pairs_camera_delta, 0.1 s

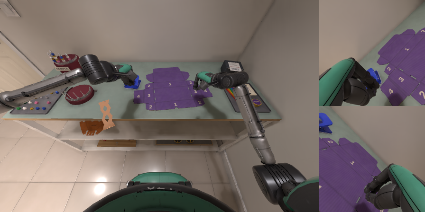R 205 -101 587, -7 41 91, -30 -88 37, 0, tips 15 41 124, 23 50 126, 6 50 125, -10 41 61, -22 40 55. L -136 -111 514, 6 42 91, -20 90 -40, 0, tips 12 -43 122, 23 -47 125, 4 -51 126, -12 -51 122, -27 -53 109. Base. Head 0 46. Camera 1301, 0 -61 -79

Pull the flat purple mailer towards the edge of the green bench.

R: position x=-1 y=+0 z=+0 rotation rx=+0.0 ry=+0.1 rz=-0.1 thumb thumb_x=+0 thumb_y=+4 thumb_z=-1 index index_x=-1 index_y=-2 index_z=-1 middle middle_x=+0 middle_y=-1 middle_z=-1 ring ring_x=+0 ring_y=+0 ring_z=+0 little little_x=+0 little_y=+0 little_z=+0 | L: position x=-1 y=+0 z=+0 rotation rx=+0.0 ry=+0.1 rz=-0.1 thumb thumb_x=+0 thumb_y=+0 thumb_z=+0 index index_x=+1 index_y=-3 index_z=+1 middle middle_x=+0 middle_y=+1 middle_z=-1 ring ring_x=+0 ring_y=+0 ring_z=+0 | base forward=+0 left=-39 turn_left=+0.0 | head pan=+0.0 tilt=-0.1
